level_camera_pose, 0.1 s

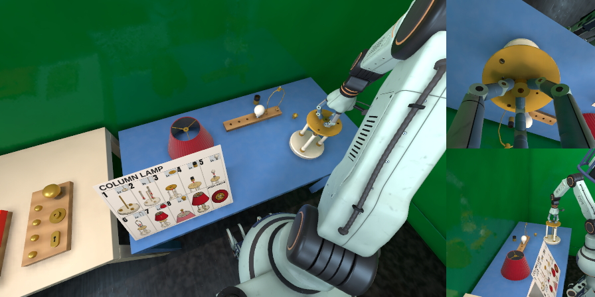R 431 580 465, 1 100 0, -96 1 -29, 25, tips 0 -21 146, 18 10 146, -18 10 145. Base. Head -18 61. Camera 793, 0 87 49, 100 0 0
R608645366501600500404501471025t500500500i500500500m500500500 B500500500 E500500

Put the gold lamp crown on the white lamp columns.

R608646366501600500404501471010t500522489i474484482m524484483 E501500
